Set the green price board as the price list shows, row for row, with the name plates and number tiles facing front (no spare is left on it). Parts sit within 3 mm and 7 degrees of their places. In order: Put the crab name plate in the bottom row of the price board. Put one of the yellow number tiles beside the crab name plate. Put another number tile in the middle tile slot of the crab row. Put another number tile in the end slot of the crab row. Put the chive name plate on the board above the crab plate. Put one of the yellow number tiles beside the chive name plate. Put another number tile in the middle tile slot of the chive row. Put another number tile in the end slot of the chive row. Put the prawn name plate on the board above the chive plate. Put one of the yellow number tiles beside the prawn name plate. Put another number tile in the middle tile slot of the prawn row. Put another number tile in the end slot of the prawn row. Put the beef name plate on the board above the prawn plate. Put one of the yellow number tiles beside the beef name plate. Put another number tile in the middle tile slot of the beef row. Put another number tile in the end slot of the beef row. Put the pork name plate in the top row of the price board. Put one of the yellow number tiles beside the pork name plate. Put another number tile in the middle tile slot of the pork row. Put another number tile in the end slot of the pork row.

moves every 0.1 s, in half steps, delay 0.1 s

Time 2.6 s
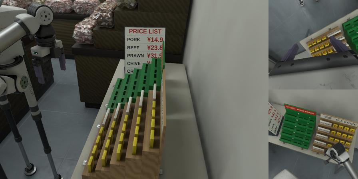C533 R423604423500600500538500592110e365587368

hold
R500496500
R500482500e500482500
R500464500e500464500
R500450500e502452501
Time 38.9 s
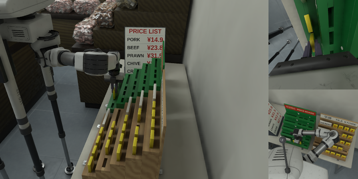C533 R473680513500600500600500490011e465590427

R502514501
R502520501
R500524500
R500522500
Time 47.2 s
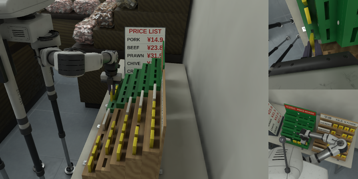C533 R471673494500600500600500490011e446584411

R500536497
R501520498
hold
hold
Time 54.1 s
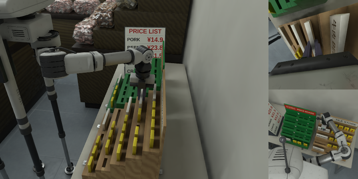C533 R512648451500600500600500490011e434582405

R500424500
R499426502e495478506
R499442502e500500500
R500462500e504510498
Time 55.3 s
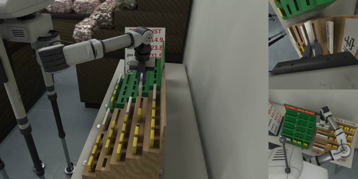C533 R510631460500600500600500491011e436577408

R480520609
R480522612
R479524613
R479526613e566524540
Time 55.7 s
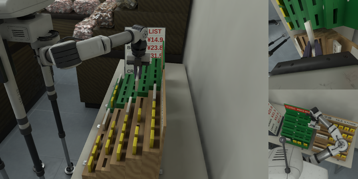C533 R507634479500600500600500491011e443576412

R479526613e569534542
R479524613
R479524613
R479522613
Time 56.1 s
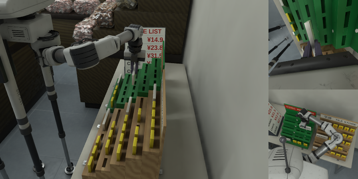C533 R502640505500600499600500491011e460579425

R480524612
R480524612
R480524612
R479524613
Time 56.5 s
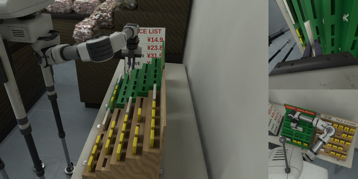C533 R497645528500600499600500491011e472580442

R479526613503502500500
R480532609
R482546596
R486560578
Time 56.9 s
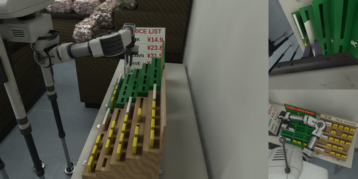C533 R493652550500600500600500490011e480582461

R493568548
R498566519
R502552501
R500534497
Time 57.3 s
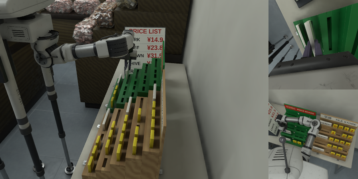C533 R492664556500600500600500490011e483588467

R500518500
hold
hold
hold
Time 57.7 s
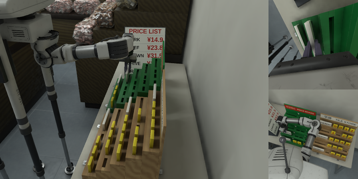C533 R492668556500600500600500490011e484590467

hold
R502506494497500500500
R505512491
R503512492497500500500
R502508497
R501512498
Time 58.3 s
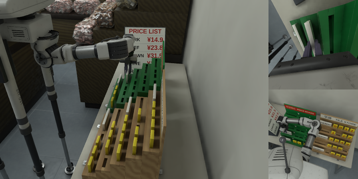C533 R492670555500600499600500490011e484591467

R500518500
R500522500
R500522500
R500516500
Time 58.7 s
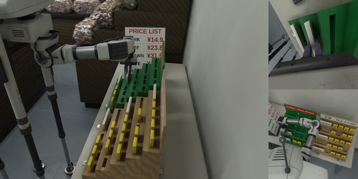C533 R493673555500600498600500490011e484592468

hold
hold
R500502500500500500511
hold
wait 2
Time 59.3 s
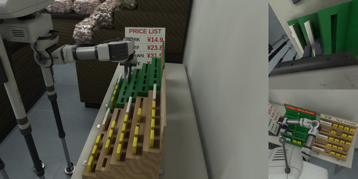C533 R492674555500600499600500490011e484593468

hold
hold
R500484500
R500460500
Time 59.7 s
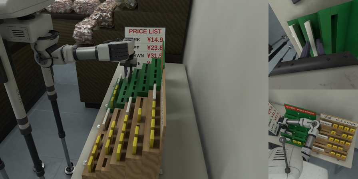C533 R492675555500600499600500490022e484593468

R501434486
R503420461
R508426429
R512444405
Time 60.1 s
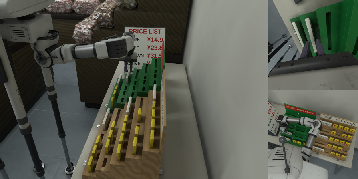C533 R493663552500600499600500490022e482587464

R514464389
R515474382
R514478380
R515478382
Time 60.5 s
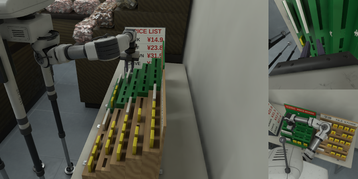C533 R496653527500600499600500490022e471581439

R515480382
R515480382
R515480382
R515478382
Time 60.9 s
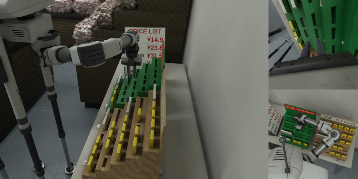C533 R499649503500600500600500490022e457580421

R515480382
R515480382
R515478382
R514478383
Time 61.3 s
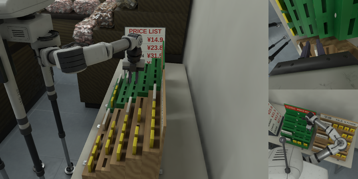C533 R502645482500600500600500490022e445581412

R514478383
R514480383
R515480382
R515478382
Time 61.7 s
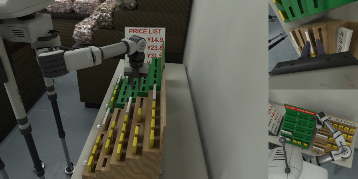C533 R505640455500600500600500490022e430582403

R514480383
R514484386
R512498402
R510516426
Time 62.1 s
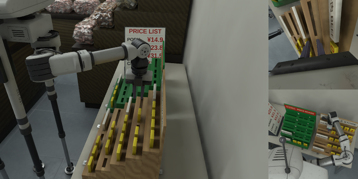C533 R509637432500600500600500490022e423583400

R506528457
R502530481
R501524496
R500514500
